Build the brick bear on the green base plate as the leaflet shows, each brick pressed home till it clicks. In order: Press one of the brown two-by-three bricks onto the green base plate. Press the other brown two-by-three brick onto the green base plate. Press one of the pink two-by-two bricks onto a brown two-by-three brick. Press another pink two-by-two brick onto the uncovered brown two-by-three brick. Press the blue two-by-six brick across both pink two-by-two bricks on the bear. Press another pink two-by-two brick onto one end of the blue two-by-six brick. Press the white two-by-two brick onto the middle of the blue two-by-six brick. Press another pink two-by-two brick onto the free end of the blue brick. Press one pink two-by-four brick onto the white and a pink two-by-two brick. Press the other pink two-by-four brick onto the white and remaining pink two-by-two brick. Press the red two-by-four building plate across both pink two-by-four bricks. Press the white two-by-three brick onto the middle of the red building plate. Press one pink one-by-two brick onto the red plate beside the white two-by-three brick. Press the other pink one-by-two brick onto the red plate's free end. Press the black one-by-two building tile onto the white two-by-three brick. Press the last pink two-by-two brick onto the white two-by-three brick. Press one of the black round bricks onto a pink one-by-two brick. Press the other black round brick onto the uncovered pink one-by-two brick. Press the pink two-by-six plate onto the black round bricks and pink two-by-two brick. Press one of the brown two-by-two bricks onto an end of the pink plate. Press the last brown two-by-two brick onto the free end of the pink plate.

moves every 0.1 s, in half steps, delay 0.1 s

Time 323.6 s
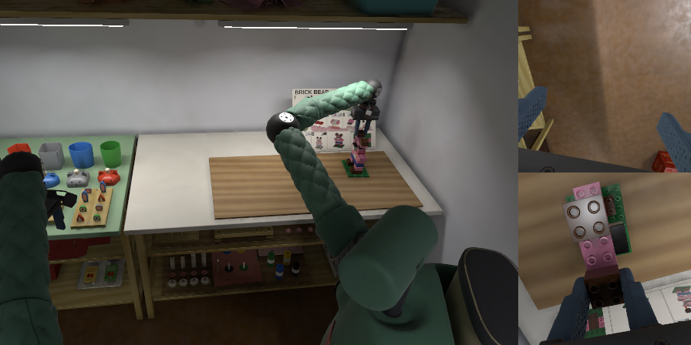C535 R626722645500600499400500492031e535671561 L383687430500600499482499402110e440654318

R503502497
R501502496
R501502496
hold
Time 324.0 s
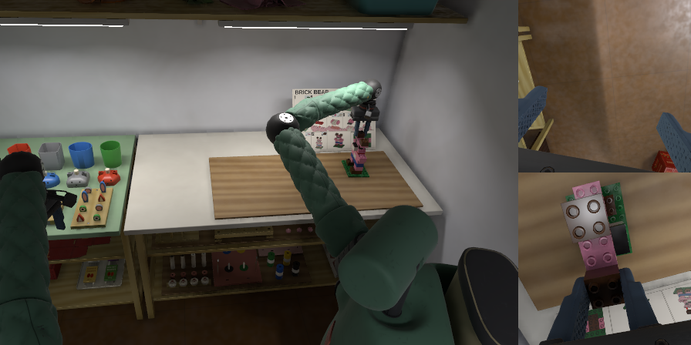C535 R626722645500600500400500492031e534671561 L383687430500600499482500402110e440653318

R501502498500500500500
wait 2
R501506496
R501510496
R501514496
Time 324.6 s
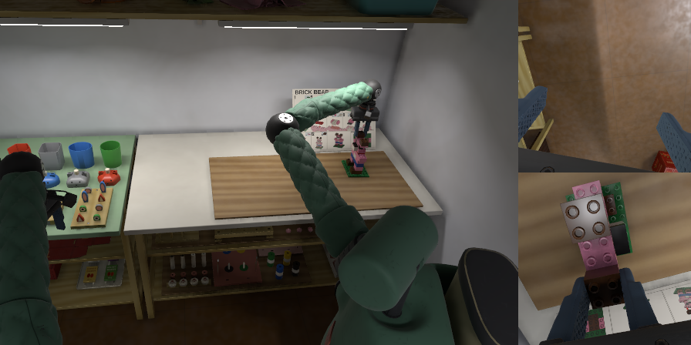C535 R626723645501600500400501492031e534672561 L383687430500600499482500402110e440654318

R501514496
hold
hold
R501506496
R501498496500500500514
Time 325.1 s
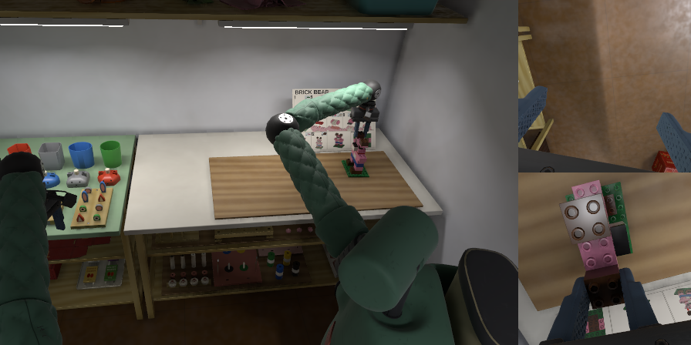C535 R626723645501600500400501492031e534672561 L383687430500600500482500402110e440654318

hold
hold
R501498496
R501492496
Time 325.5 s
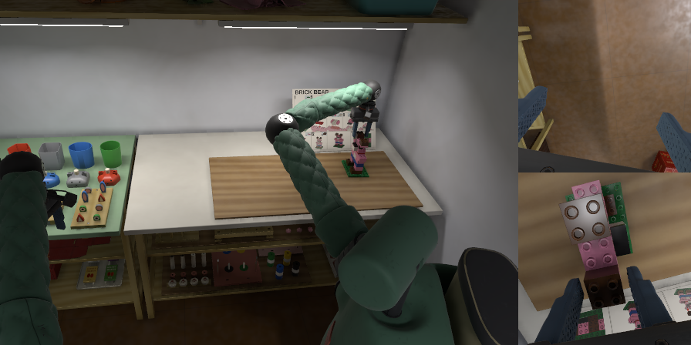C535 R626724645501600500400501492045e534672561 L383687430500600499482499402110e440654318

R501480496
R503466499
R500446506
R498436516499500502540
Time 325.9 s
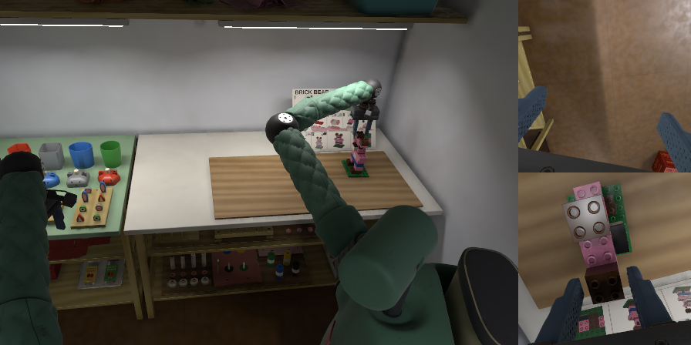C535 R626720645501600500400501492045e534671561 L383687430500600499482499402110e440654318

R492438542499500502540e529484508
R486446568502500501540
R480460581502500501540
R480474582500502500522
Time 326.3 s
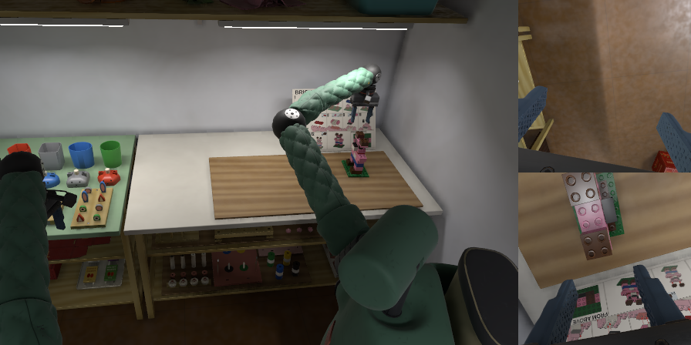C535 R624708655500600500400500492068e541667563 L383687430500600500482500402110e440653318

R483484575
R488488558502500501500
R491490539
R494492526
